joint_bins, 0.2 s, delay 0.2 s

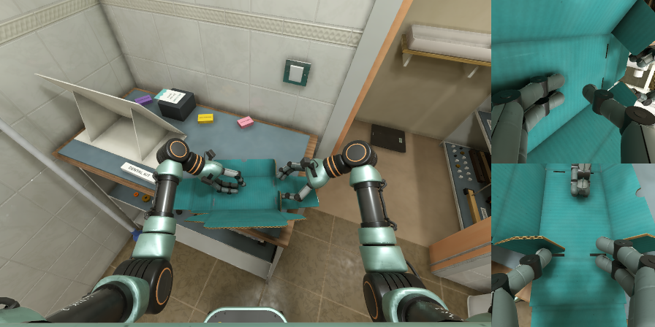R joints 14 10 94 59 -99 9, 495 -121 68, 4 75 -66, 99 3 10, 49, tips 0 -33 145, 12 33 147, -12 33 147. L joints 19 -6 83 43 -99 98, 512 25 42, -2 -74 -67, -3 -67 74, 20, tips 0 19 146, 12 -17 147, -12 -17 147. Torso joints 742. Base. Head 0 52. Camera 122 -1 657, 62 0 -79, 0 -100 0

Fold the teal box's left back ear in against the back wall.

128 124 128 124 126 130 98 128 128 128 128 128 128 128 128 128 128 128 128 128 128 128 77 128 128 128 128 128 128 128 128 128 128 128 128 128 128 128
